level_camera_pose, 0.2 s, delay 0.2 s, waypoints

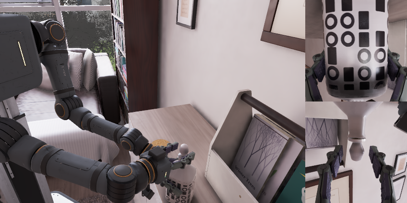R 90 429 481, 69 20 69, -70 -1 71, 52. L 108 567 488, 79 46 -41, 47 0 89, 87. Camera 643, 0 47 88, 100 -1 0
R523607370569520569430499571052 L527642372579546459547500589087

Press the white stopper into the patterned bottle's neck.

R525608373570521568430499572052 L527642372579546459546500589073
